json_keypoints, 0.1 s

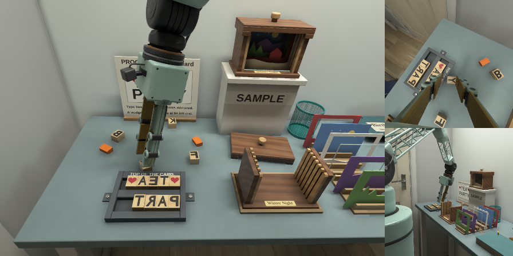R 705 -614 73, 20 20 -96, 40 -91 -10, 47. Camera 618 -189 471, -6 -80 -60, -100 4 5
{"arm": {"points": [680.4, -638.1, 187.7, 691.3, -583.6, 76.1, 718.2, -644.9, 69.2]}}

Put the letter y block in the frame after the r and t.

{"arm": {"points": [682.6, -651.2, 178.7, 691.7, -596.2, 67.2, 721.3, -656.2, 60.3]}}
